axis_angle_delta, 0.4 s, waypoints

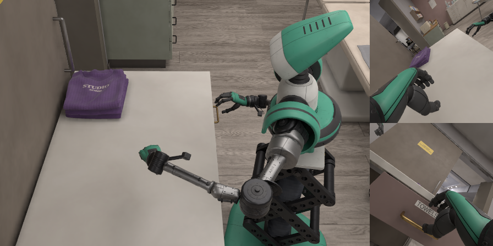R 369 -364 742, 79 28 -55, 52 17 84, 52, tips 15 16 125, 21 78 126, 5 88 125, -12 74 122, -28 79 110. L 504 313 976, 11 -19 -98, -49 84 -22, 47, tips 15 -16 124, 21 -77 125, 4 -78 125, -13 -78 122, -28 -80 109. Base. Camera 134 1309 2139, 19 -72 -67, -97 -26 1

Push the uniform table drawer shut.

right position: -3.0 -1.2 1.3; rotation: -0.16 0.91 0.39 1.6; gripper: 6.1; thumb: 0.0 -0.7 0.0; index: 0.0 0.7 0.0; middle: -0.1 -0.3 0.0; ring: 0.0 1.0 0.0; little: 0.0 0.7 -0.1
left position: 0.0 0.0 0.0; gripper: 4.7; thumb: 0.0 0.0 0.0; index: 0.0 -0.1 0.0; middle: 0.0 0.0 0.0; ring: 0.0 0.0 0.0; little: 0.0 -0.1 0.1
base: 0.0 0.0 0.0
